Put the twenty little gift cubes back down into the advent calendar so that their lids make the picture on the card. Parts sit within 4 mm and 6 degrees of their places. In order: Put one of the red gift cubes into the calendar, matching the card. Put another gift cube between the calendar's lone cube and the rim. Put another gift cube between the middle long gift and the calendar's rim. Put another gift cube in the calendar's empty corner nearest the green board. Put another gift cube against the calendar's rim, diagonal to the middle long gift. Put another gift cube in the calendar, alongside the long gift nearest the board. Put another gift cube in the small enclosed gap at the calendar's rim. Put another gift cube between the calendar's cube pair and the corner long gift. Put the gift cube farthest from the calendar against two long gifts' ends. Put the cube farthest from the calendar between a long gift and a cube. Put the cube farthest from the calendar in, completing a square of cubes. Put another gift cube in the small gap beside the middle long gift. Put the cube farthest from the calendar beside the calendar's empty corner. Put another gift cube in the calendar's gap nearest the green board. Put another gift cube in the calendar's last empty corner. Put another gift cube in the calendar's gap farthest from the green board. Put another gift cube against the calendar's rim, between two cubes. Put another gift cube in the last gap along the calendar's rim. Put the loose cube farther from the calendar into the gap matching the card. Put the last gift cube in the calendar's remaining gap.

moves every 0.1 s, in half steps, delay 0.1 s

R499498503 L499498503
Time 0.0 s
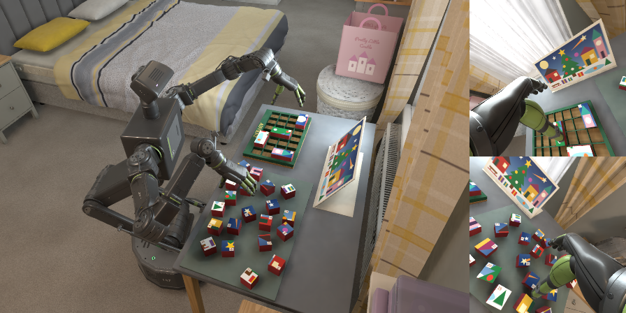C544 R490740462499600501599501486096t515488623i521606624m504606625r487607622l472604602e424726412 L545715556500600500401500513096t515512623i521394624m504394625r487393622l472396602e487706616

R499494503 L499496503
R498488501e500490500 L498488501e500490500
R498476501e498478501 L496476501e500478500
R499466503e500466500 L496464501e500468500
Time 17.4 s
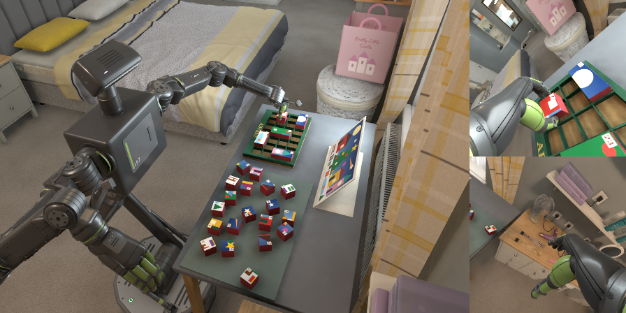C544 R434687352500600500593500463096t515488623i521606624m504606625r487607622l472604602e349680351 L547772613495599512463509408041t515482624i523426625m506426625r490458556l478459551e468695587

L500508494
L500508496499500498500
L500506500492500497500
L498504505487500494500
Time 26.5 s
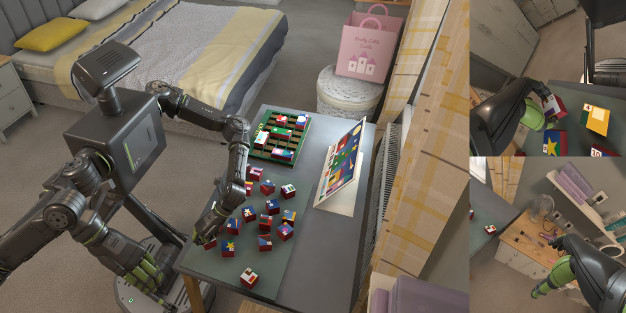C544 R434687352500600500593500463096t515488623i521606624m504606625r487607622l472604602e349680351 L463768430500600500590499543041t515481624i524425625m506426625r490460561l479460555e491711510

L527472562501466502500r500499497l500499498
L540482585503450501500
L548490606503440501500r500499498l500499498
L551494613502434499500
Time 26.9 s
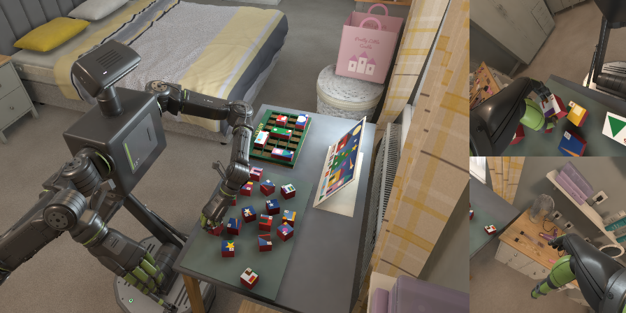C544 R434687352500600500593500463096t515488623i521606624m504606625r487607622l472604602e349680351 L470762444500600502574499567041t515481624i524425625m506426625r490459558l478459553e494706528

L553498617502432499500e470474647
L550500616503432501500r500499499l500499499e457470640
L550500616503432501500e443472628
L550500616504432499500e433472619
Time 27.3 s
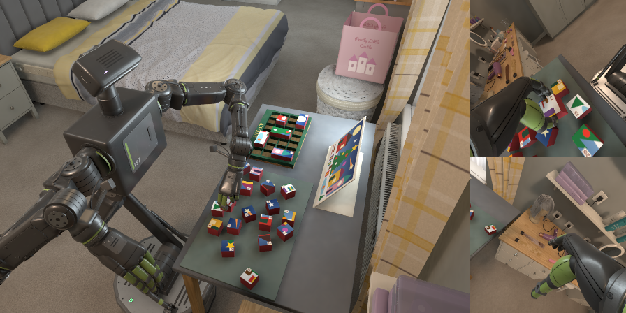C544 R434687352500600500593500463096t515488623i521606624m504606625r487607622l472604602e349680351 L482762468499600502532498595041t515481624i524425625m506426625r490458557l478458551e489701559

L552498615504432499500r499499499e428468606
L550498616504430499500e423468593
L549500618504430499500e420466581
L548500616504432499500e422464570
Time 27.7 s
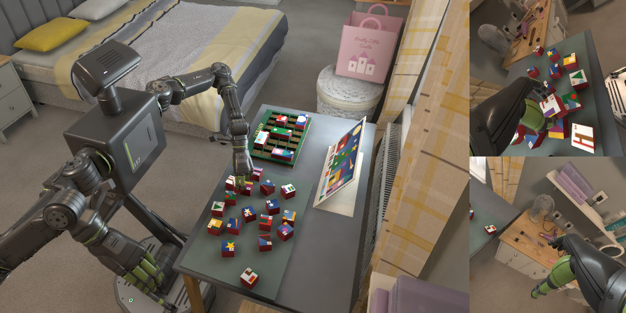C544 R434687352500600500593500463096t515488623i521606624m504606625r487607622l472604602e349680351 L493762493498600504481496598041t515481624i524425625m506426625r490457556l478458551e473695583

L546500615504432499500
L546498615504432499500
L546498617506430498500
L545498618505430496500
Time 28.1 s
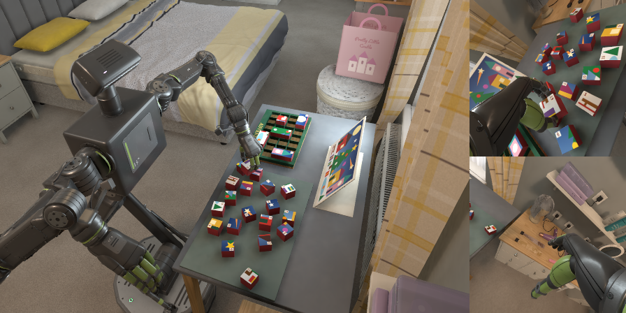C544 R434687352500600500593500463096t515488623i521606624m504606625r487607622l472604602e349680351 L504762518497600505436494576041t515481624i524425625m506426625r490457556l478458551e457687596

L541500615505432496500
L541500615505430496500
L541500613505432496500
L541498615505430496500
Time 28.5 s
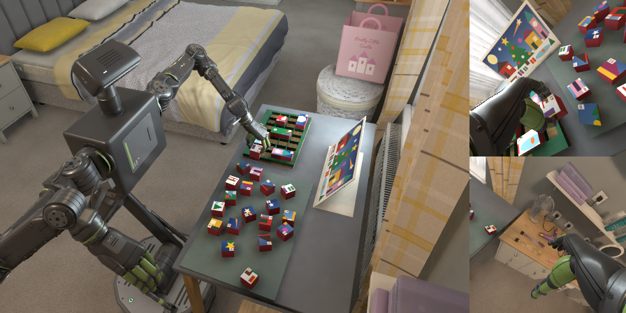C544 R434687352500600500593500463096t515488623i521606624m504606625r487607622l472604602e349680351 L513762543497600507406495534041t515481624i524425625m506426625r490457556l478458551e447682601

L539498614505432496500
L537500614505432496500
L535500615505430496500
L536500613507432495500
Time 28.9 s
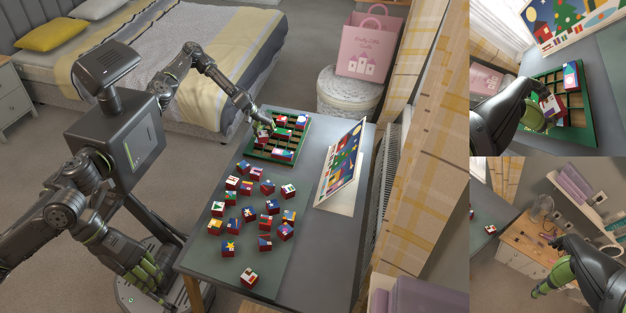C544 R434687352500600500593500463096t515488623i521606624m504606625r487607622l472604602e349680351 L521762568496600508401498484041t515481624i524425625m506426625r490457556l478458551e444679602

L536500613507432495500
L535500615507430495500
L532500614506430493500
L531502610506434493500
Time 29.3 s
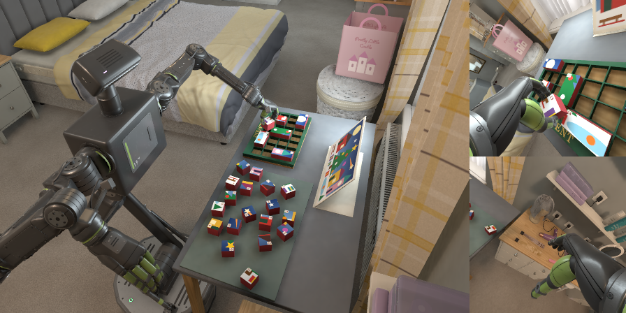C544 R434687352500600500593500463096t515488623i521606624m504606625r487607622l472604602e349680351 L529762593495599510422503437041t515481624i524425625m506426625r490457556l478458551e447681601

L528504599505440496500
L525506585505448496500
L520506561505462496500
L512506541503474497500
